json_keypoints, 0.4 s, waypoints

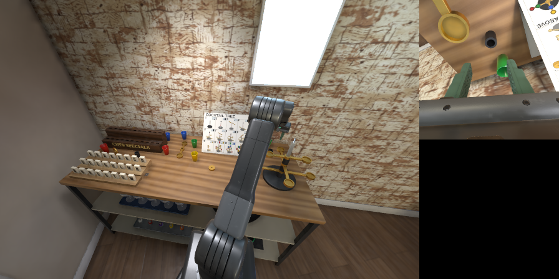R 735 -307 968, 23 -9 -97, 35 94 0, 50. Base. Head 9 36. Camera -81 12 1487, 80 12 -58, 15 -99 0
{"arm": {"points": [706.7, -296.3, 1083.8, 722.5, -339.8, 967.6, 746.8, -273.7, 967.6]}, "base": [0.0, 0.0, 0.000], "head": [0.149, 0.620]}

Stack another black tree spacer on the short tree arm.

{"arm": {"points": [736.9, -320.2, 1045.5, 768.1, -352.0, 928.7, 761.7, -281.8, 929.1]}}
